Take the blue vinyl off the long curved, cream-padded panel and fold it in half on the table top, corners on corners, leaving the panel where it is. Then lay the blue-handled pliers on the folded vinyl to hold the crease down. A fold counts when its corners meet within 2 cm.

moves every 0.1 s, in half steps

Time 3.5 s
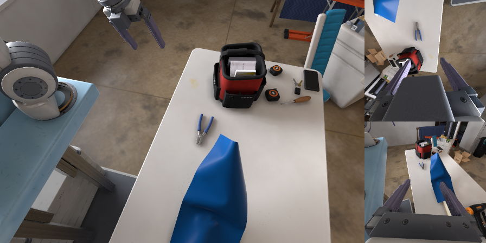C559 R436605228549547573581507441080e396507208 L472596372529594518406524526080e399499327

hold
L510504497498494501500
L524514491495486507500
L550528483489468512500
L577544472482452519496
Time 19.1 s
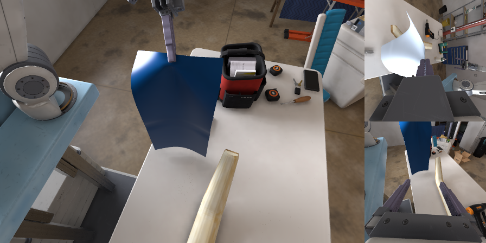C559 R436605228549547573581507441080e396507208 L491582340512565425482427434001e432504350

hold
hold
hold
hold
hold
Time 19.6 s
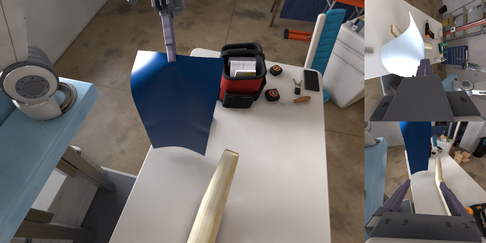C559 R436605228549547573581507441080e396507208 L491582340512565425482427434001e432504350

hold
hold
hold
hold
hold
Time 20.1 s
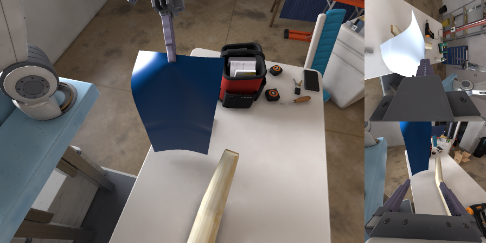C559 R436605228549547573581507441080e396507208 L491582340512565425482427434001e432504350

hold
hold
hold
hold
hold
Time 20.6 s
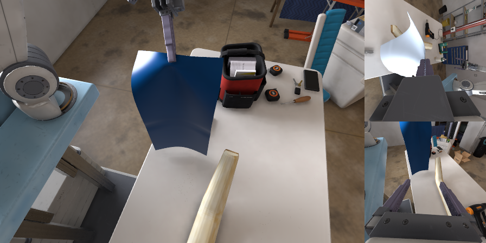C559 R436605228549547573581507441080e396507208 L491582340512565425482427434001e432504350

hold
hold
hold
hold
hold
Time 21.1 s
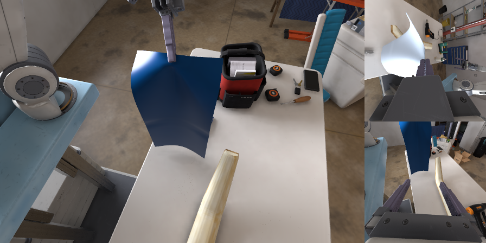C559 R436605228549547573581507441080e396507208 L491582340512565425482427434001e432504350

hold
hold
hold
hold
hold
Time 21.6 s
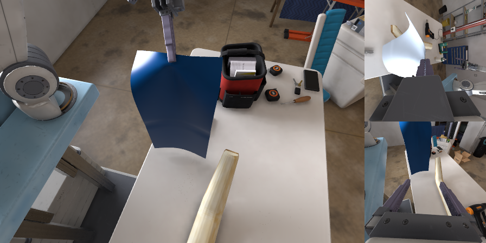C559 R436605228549547573581507441080e396507208 L491582340512565425482427434001e432504350

hold
hold
hold
hold
hold
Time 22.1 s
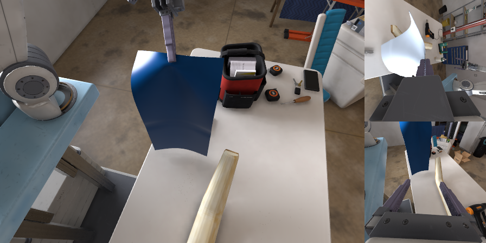C559 R436605228549547573581507441080e396507208 L491582340512565425482427434001e432504350

hold
hold
hold
L499500498499504498500
L499502498499506498500
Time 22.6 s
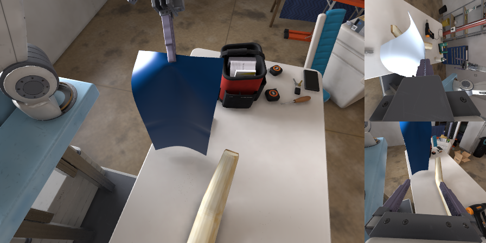C559 R436605228549547573581507441080e396507208 L491582340511565425482427434001e432504350

L498504497499508498500
L498506497500510500500
L496506495500512500500
L498506494500512500500
L496510488500512500500
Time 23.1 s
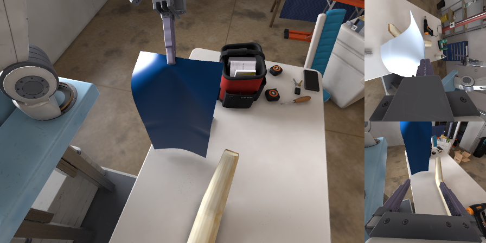C559 R436605228549547573581507441080e396507208 L490583339507565424478427435001e434505351

L492516481500510500500
L486532460
L479546442
L477562429
L476576425
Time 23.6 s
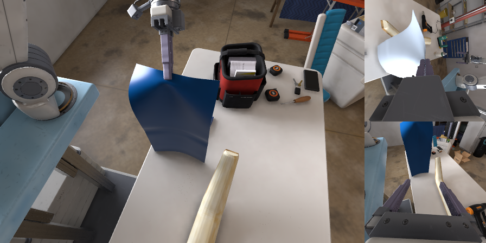C559 R436605228549547573581507441080e396507208 L488590331503565424475427437001e435505349

L478592431
L482606435
L484616441500498500500
L485622443
L485624443
